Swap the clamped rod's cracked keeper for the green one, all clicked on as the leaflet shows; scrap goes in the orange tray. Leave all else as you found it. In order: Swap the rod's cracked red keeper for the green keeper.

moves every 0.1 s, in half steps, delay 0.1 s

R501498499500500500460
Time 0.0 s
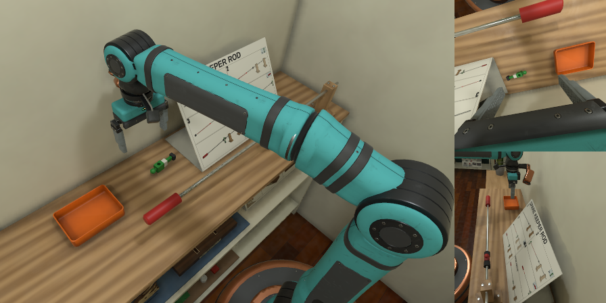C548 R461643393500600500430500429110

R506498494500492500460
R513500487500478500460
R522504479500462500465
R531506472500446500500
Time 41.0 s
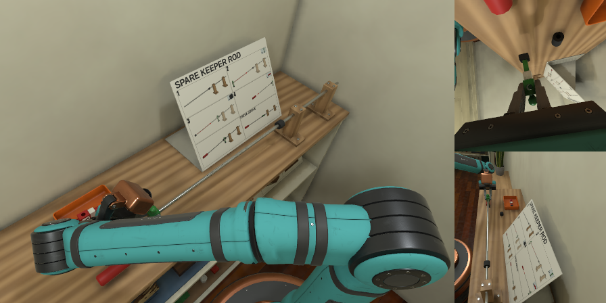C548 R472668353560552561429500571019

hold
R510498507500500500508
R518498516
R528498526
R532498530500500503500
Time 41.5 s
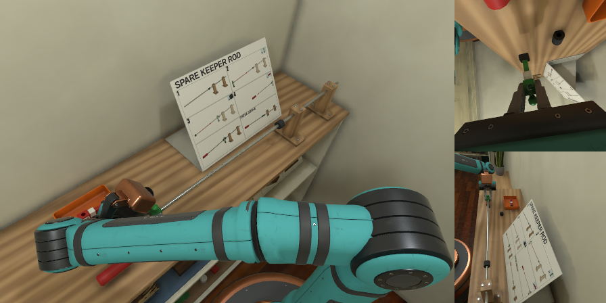C548 R474668355561552561429500571020

R525498523490500513500
R516498510477500523500
R506498503469500531500
R501500499465500535500
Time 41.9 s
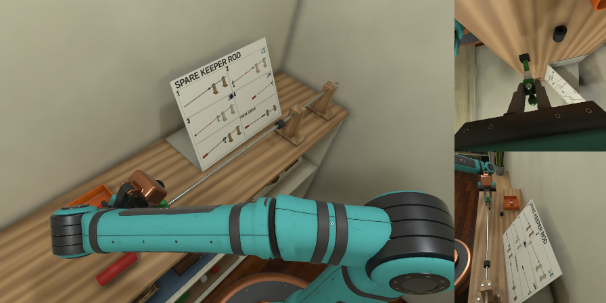C548 R477668358557560557429500571020

R501500499463500537500
R500500497463500537500
R500498497465500538500
R499498496463500540500
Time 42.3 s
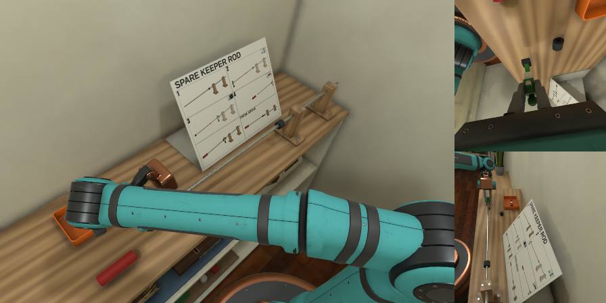C548 R477669358543580542429500571020

R499498496463500540500
R499498496462500538500
R499498496463500537500
R499498496463500537500
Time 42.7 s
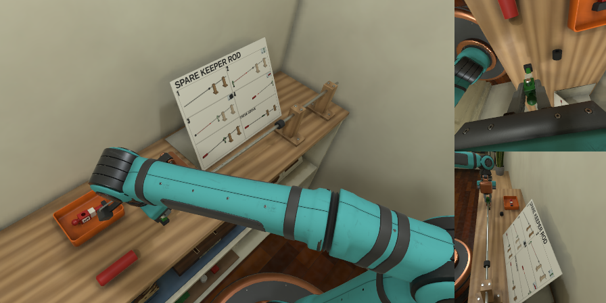C548 R476669358524594524429500571020

R499498496463500537500
R499498496466500537500
R500498497476500527500
hold
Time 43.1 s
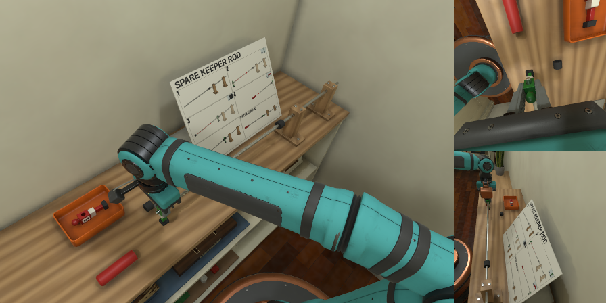C548 R476669357504600504429500570020

hold
hold
hold
R517498514500500500490
R534498531
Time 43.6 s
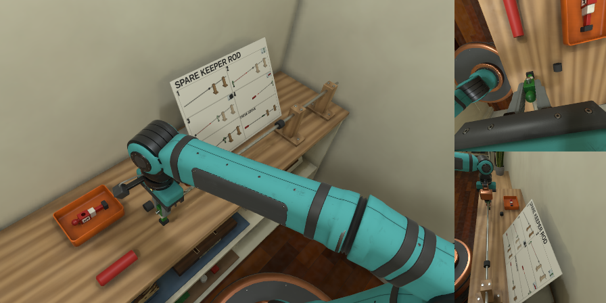C548 R476669357500600500429500571020

R559498557
R579498577
R596498594
R603498601
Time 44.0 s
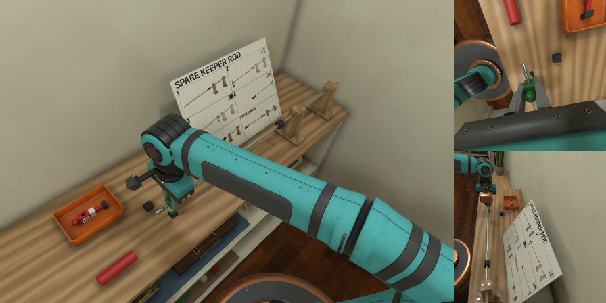C548 R483669364500600500429500570020

R606498604
R607498605
R607498605
R609498604
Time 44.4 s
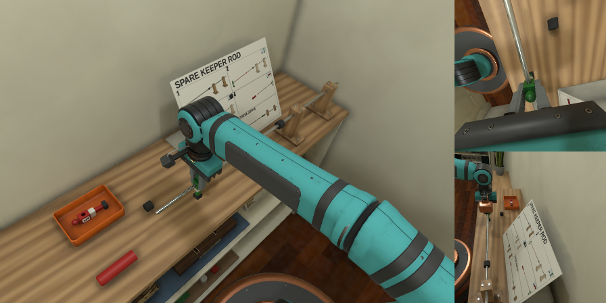C548 R499669380499600500429500570020

R609498604
R607498605
R606498604500500497500
R606498604
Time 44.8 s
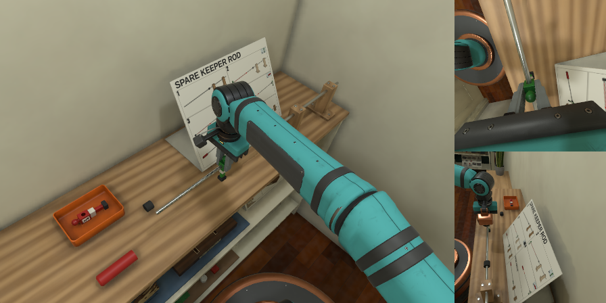C548 R516669397499600500429499571019

R606498604
R606498601
R604498602
R603498598
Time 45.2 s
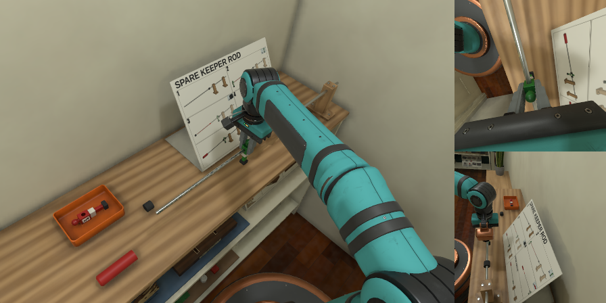C548 R532669414500600500429500570019

R597498595
R587498585
R569498567
R551498548
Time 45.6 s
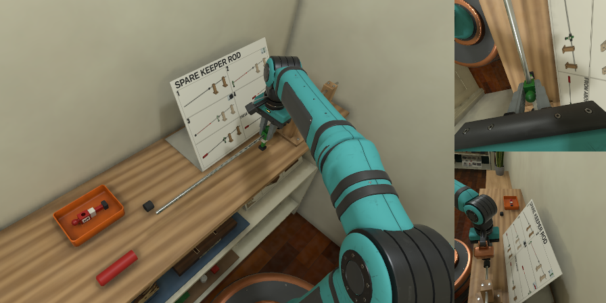C548 R548669430500600500429500570019

R535498533
R524498521
R514498511
R513498510
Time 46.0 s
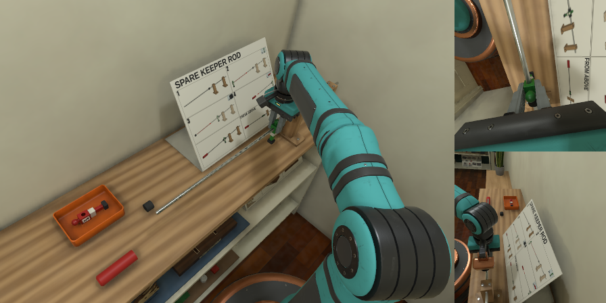C548 R555669436500600499429500570020

hold
hold
hold
R504498501
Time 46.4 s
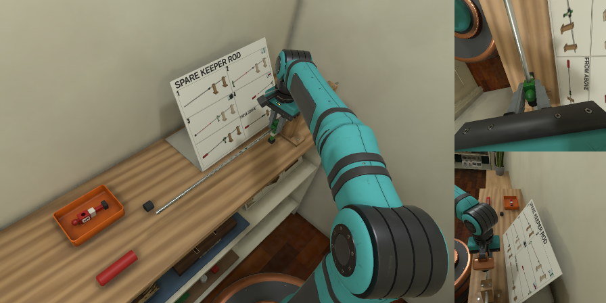C548 R555669437499600499429500570020

R499498496
hold
R500498494
hold
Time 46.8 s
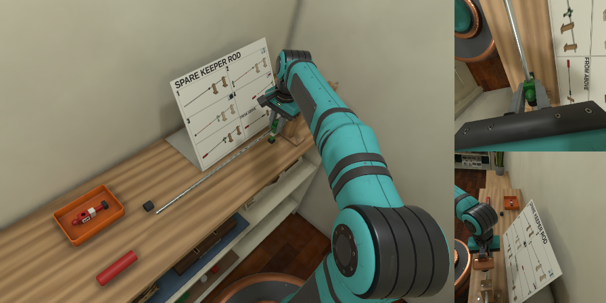C548 R555669437499600499429500570020

hold
R503498497501500499521
hold
R501496499
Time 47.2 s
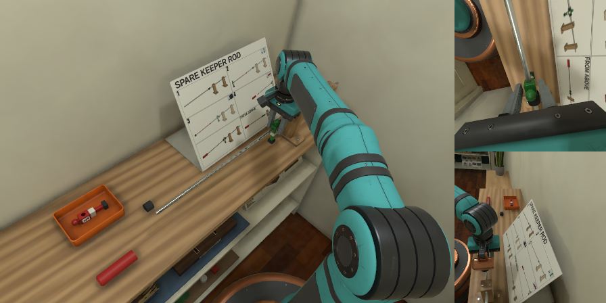C548 R555669437499600499429500570032

R499490499
R497468497
R493446493500500500503
R472434477
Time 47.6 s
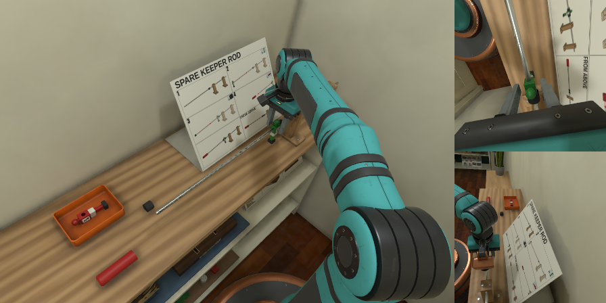C548 R555668437500600500429500570041

R446440460
R415458440
R394474427
R383488419500500500500
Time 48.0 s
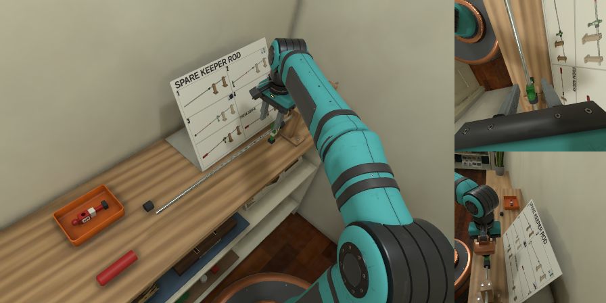C548 R548658432500600500429500570044

R377496416
R376502415
R376504415
R377510416
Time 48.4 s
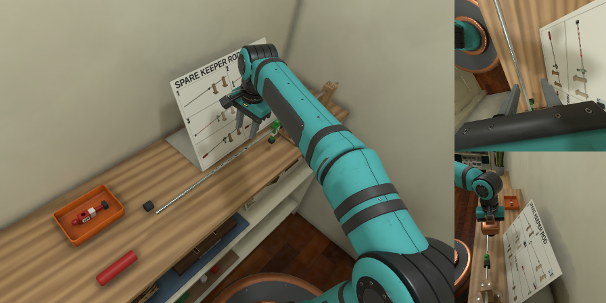C548 R526657417501600500429501570044

R377514416
R379522417
R379530417
R380538419
